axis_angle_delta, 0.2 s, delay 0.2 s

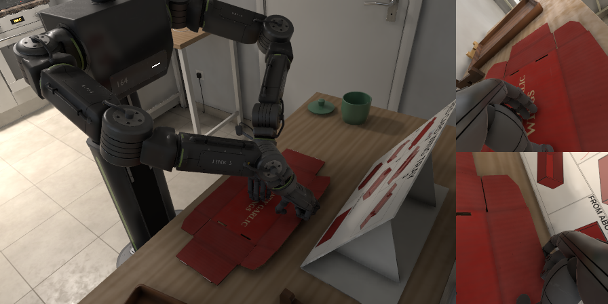R 605 12 16, -14 -12 -98, 76 62 -18, 29, tips 13 11 91, 13 69 92, 5 36 62, -8 34 55, -18 33 50. L 474 33 16, 0 -1 -100, -39 92 -1, 44, tips 13 -11 105, 18 -67 105, 4 -67 105, -10 -68 102, -23 -69 92. Base. Camera 900 -502 682, -55 57 -61, 77 63 -10

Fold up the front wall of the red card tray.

right position: -3.6 -1.0 3.3; rotation: 0.72 -0.05 0.70 0.6; gripper: 2.9; thumb: 0.0 0.0 -0.1; index: -0.1 -0.1 0.0; middle: 0.0 0.0 0.0; ring: 0.0 0.0 0.0; little: 0.0 0.0 0.0
left position: 0.0 0.0 -0.1; gripper: 4.4; thumb: 0.0 0.0 0.0; index: 0.0 0.0 0.0; middle: 0.0 0.0 0.0; ring: 0.0 0.0 0.0; little: 0.0 0.0 0.0
base: 0.0 0.0 0.0
